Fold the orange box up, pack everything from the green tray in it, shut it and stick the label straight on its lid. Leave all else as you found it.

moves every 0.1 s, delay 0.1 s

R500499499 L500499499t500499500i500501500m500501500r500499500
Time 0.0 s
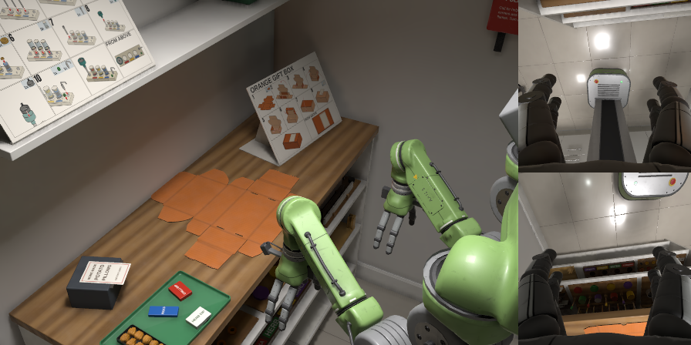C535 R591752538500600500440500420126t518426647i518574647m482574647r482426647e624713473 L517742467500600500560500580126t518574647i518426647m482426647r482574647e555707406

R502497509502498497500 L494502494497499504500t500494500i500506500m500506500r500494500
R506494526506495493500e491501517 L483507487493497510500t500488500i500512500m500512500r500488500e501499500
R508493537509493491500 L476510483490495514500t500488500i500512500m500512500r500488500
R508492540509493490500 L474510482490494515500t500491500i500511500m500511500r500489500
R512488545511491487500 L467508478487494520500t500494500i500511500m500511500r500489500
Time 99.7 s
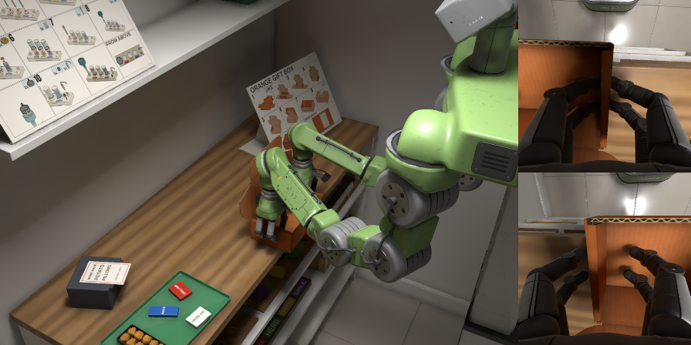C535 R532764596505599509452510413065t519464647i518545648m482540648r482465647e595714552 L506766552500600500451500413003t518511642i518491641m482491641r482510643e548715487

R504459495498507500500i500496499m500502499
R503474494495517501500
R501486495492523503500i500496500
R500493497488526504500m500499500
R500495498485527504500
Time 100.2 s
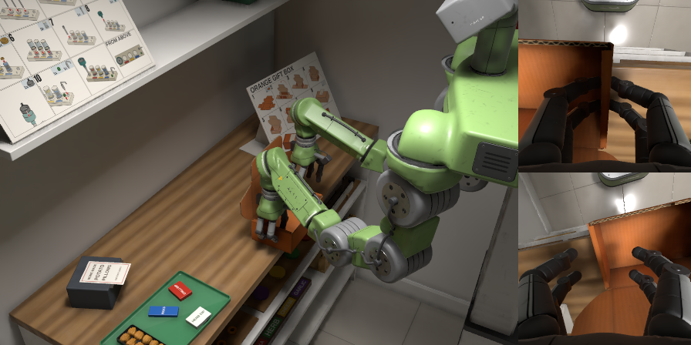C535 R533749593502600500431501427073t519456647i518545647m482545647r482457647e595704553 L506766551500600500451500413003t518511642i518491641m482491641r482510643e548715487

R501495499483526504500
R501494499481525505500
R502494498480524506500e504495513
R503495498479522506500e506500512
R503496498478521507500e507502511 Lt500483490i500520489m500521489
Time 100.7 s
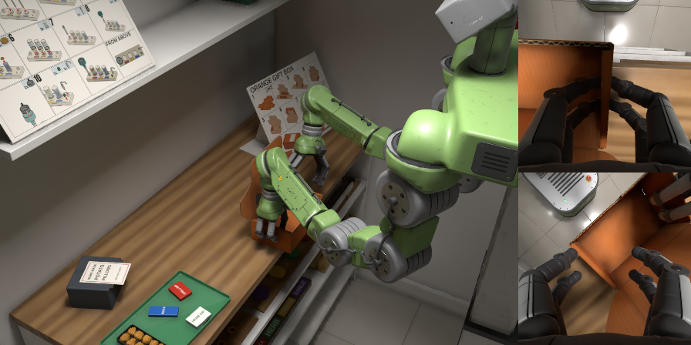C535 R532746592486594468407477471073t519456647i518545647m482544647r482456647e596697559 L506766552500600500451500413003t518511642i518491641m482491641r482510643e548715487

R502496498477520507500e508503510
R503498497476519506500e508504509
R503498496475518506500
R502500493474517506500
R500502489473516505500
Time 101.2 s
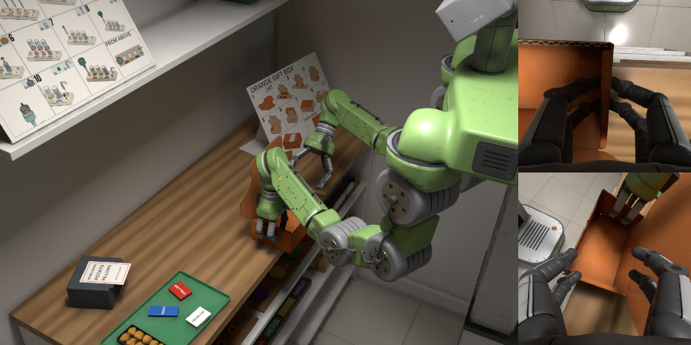C535 R533744590460569440409464520073t519456647i518545647m482544647r482456647e601698564 L506766552500600500451500413003t518511642i518491641m482491641r482510643e548715487

R498502486472514504500
R493504480472512502500
R486507472472509501500e499515498 Li500520490m500520490r500471480e499499501
R480508466476505499500e495517496
R476507465481500497500e490513497 Le499500501
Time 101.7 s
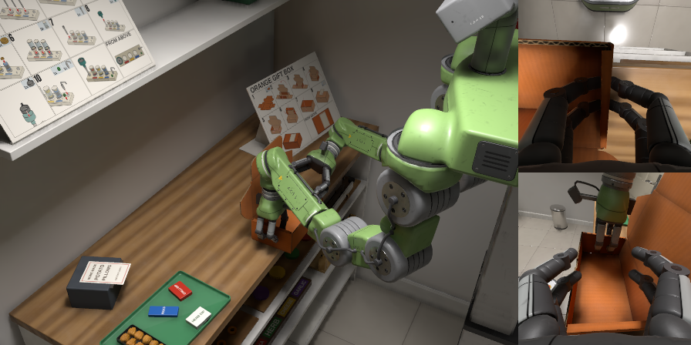C535 R528746580442531425418481555073t519456647i518545647m482544647r482456647e603702564 L506766552500600500451500413003t518511642i518491641m482491642r482510642e548715487

R475506466487497497500
R475505468491495497500
R477503472494495497500
R479502476496495498500
R483502478498496499500
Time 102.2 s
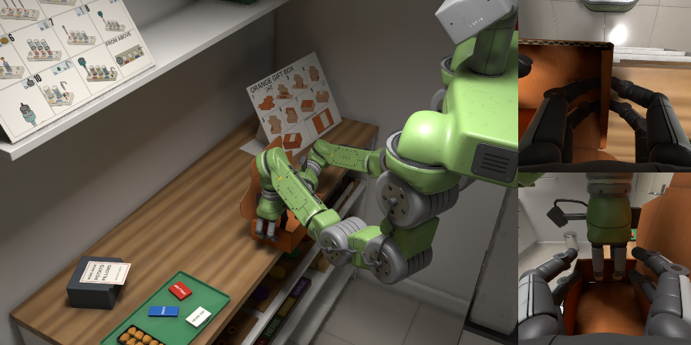C535 R515748563449518416414498551073t519456647i518545647m482544647r482456647e596706564 L506766552500600500451500413003t518511642i518491641m482491642r482510642e548715487

R486502479499498499500
R488504480
R490507482
R494509487
R498510493
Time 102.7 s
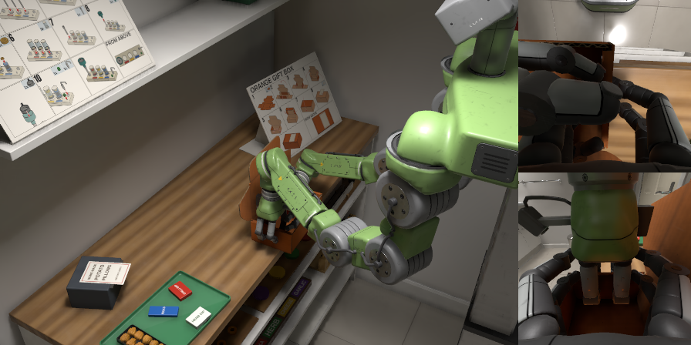C535 R508751553452517414413500549073t519456647i518545647m482543647r482456646e591708562 L506766551500600500451500413003t518511642i518491641m482491641r482511643e548715487

R500512496m500501500
R501516496m500502500
R502517496m500503500r500503501 L501497502500500500500
Rm500504500r500504501
R503508496m500505500r500505501e503507497 Le500498501
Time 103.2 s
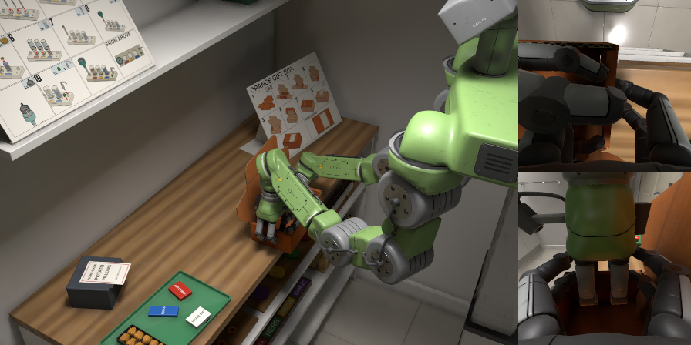C535 R507752553451516414413500550073t519456647i518545647m482541646r482453646e590708562 L506767551500600500452500412004t518511642i518491642m482491642r482510642e547715487

R504498498m500506500r500506501e506503495
R509491509m500505500r500505501e506498500 L502496502
R514485523r500503501
R520483531r500499500e504495513
R522484533r500498500e503497515
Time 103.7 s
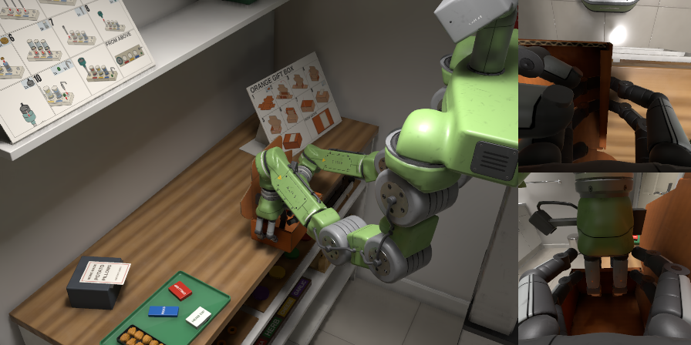C535 R511748560452517414413500549073t519456647i518545647m482546647r482459647e592708563 L506766552500600500452500413004t518510641i518490642m482490642r482509642e548714487

R515488524e501497512 Li500522488m500522489
R506494510m500500501r500498500
Rm500499501 L499500499
Rm500499500
Rm500498500
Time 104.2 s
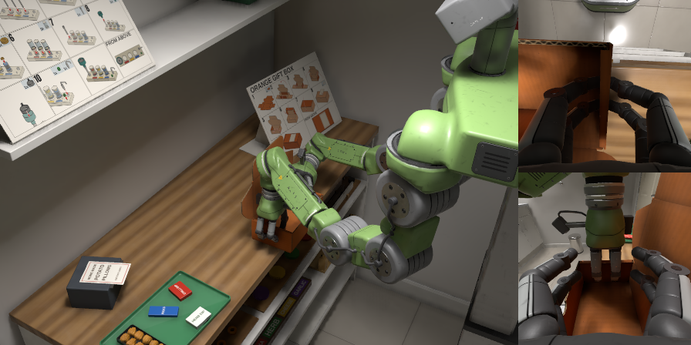C535 R516745568452517414413500549073t519456647i518545647m482546647r482456647e594707567 L506766552500600500452500413003t518510641i518490642m482490643r482509641e548714487

hold
hold
R501498498
hold
hold
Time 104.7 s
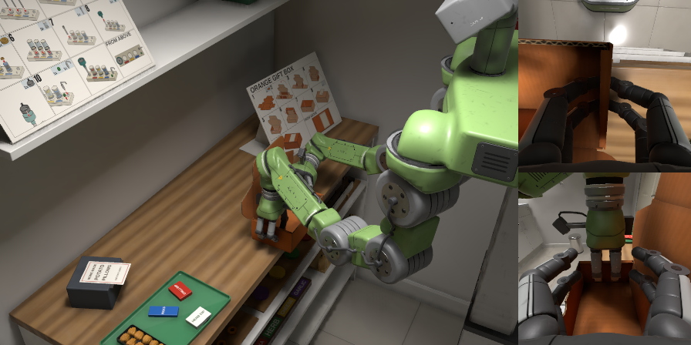C535 R516744568452517414413500549073t519456647i518545647m482545647r482456647e594707567 L506766552500600500451500413003t518510641i518490642m482490643r482509641e548714487

hold
R489499494t500504500i500496500m500497500r500503500 L490499494
R478498489500501500500t500509500i500491500m500491500r500509500 L479499489
R473495488t500503500i500496500m500496500r500504500 L472499486
R473492490t500513498i500480497m500480497r500520497 L469499484m500523488r500473482
R473489492t500526493i500464489m500464489r500536489 L468498484
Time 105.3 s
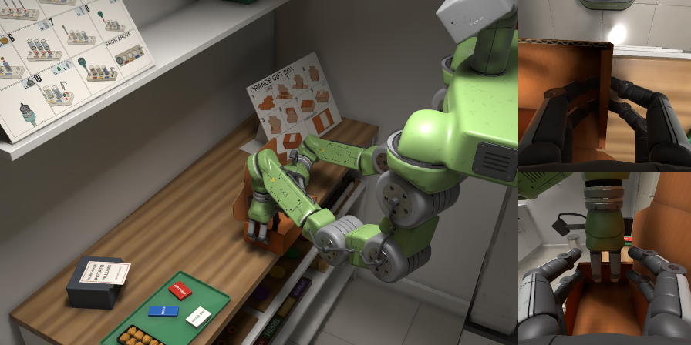C535 R508743564451517414413500549061t519462647i518539647m482539647r482462647e590707566 L499766548500600500451500413003t518510641i518490642m482490643r482509641e544714487

R474488493t500501500i500499500m500499500r500501500 L468499484
R474488493t500499501i500503501m500503501r500497501 L469499484
R474487492t500488503i500517505m500517505r500482505 L469499484
R474486492 L469499484
R475487493 L470499486
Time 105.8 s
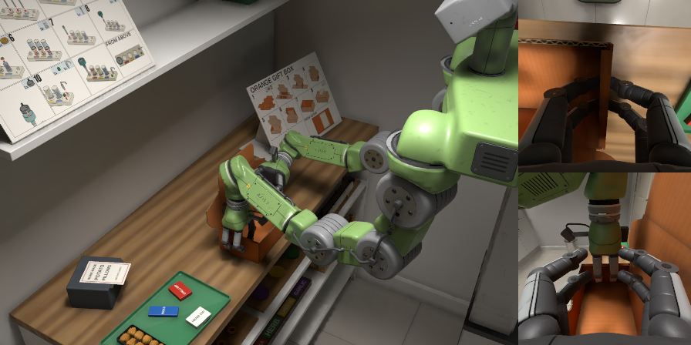C535 R493737561452517414413500549042t519470646i518528646m482528646r482472646e582704568 L481766540501600500451500413003t518510641i518490642m482490643r482509641e536712486

R485492495m500502500r500498500 L482499491
R496497498 L494499496
hold
hold
hold
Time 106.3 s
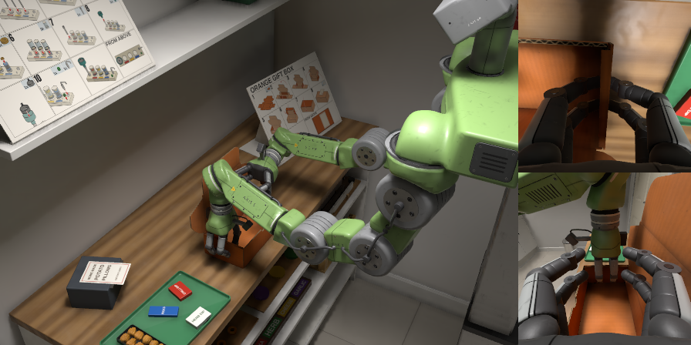C535 R486734559451517414413500549049t519467646i518532647m482533647r482467646e577702568 L472766536500600500451500413003t518510641i518490642m482490643r482509641e531710486

L501499499i500523487m500523487
hold
R500500500
hold
hold
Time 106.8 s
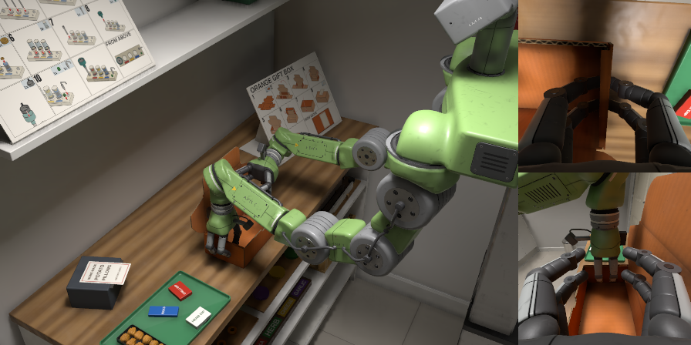C535 R486734559451517414413500550049t519467646i518532647m482533647r482467646e577702569 L473766536500600500451500413003t518510641i518490642m482490643r482509641e531710486

hold
Lt500492496i500512494m500512494r500485492
Lt500501500i500501500m500501500r500499500
Li500499500m500499500r500501500
Lt500501500i500499500m500499500r500501500
Lt500501500i500498500m500499500r500501500
Lt500502500i500498500m500498500r500502500
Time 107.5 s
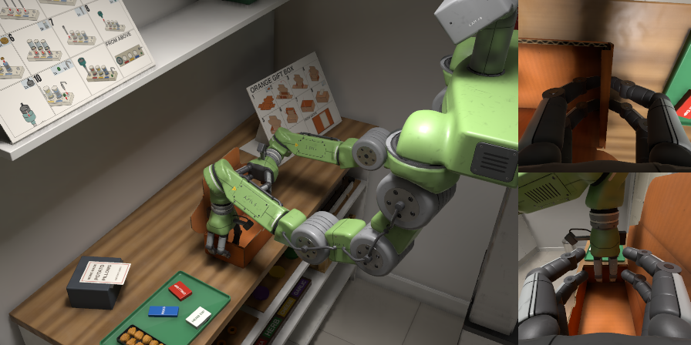C535 R486734559451517414413500550049t519467646i518532647m482533647r482467646e577702569 L473766536500600500451500413008t518512642i518488643m482488643r482511642e531710486

Lt500510502i500489502m500489502r500510502
Lt500512504i500488503m500487503r500512503
Li500489503r500511504
Lt500506503i500493502r500507503
L501500500t500503501m500497501r500504501
